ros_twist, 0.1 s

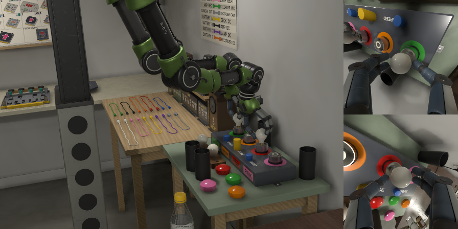R 563 -55 130, 25 -40 -88, 47 -75 47, 49, tips 0 -34 145, 12 32 147, -12 32 147. L 564 165 130, 5 -47 -88, -9 88 -47, 48, tips 0 33 145, 12 -32 146, -12 -32 146. Base. Camera -149 -1471 713, 24 92 -30, 96 -27 -6

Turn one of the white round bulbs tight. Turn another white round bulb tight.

right_twist: {linear: {x: -0.007, y: 0.000, z: 0.001}, angular: {x: 0.00, y: -0.06, z: 2.09}}
right_gripper: {position: 0.049}
right_thumb: {thumb_x: 0.000, thumb_y: 0.000, thumb_z: 0.000}
right_index: {index_x: 0.000, index_y: 0.000, index_z: 0.000}
right_middle: {middle_x: 0.000, middle_y: 0.000, middle_z: 0.000}
left_twist: {linear: {x: -0.013, y: -0.006, z: 0.007}, angular: {x: 0.01, y: 0.00, z: 2.03}}
left_gripper: {position: 0.049}
left_thumb: {thumb_x: 0.000, thumb_y: 0.000, thumb_z: 0.000}
left_index: {index_x: 0.000, index_y: 0.000, index_z: 0.000}
left_middle: {middle_x: 0.000, middle_y: 0.000, middle_z: 0.000}
cmd_vel: {linear: {x: 0.000, y: 0.000}, angular: {z: 0.00}}
